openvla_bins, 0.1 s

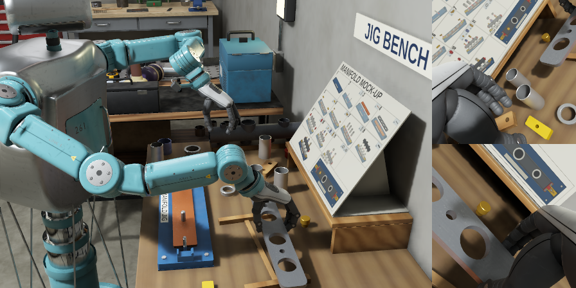R 141 199 1107, 4 90 44, 98 -13 17, 51, tips 18 12 125, 16 78 125, 3 78 125. L 12 -46 1338, 2 91 42, -97 -9 24, 39, tips 15 -20 124, 21 -74 125, 4 -74 125. Base. Camera 713, -1 -90 -43

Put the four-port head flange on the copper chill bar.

117 121 133 127 130 129 95 128 128 128 128 128 128 128 128 128 128 128 128 128 128 128 104 128 128 128 128 128 128 128 128 128 128 128 128
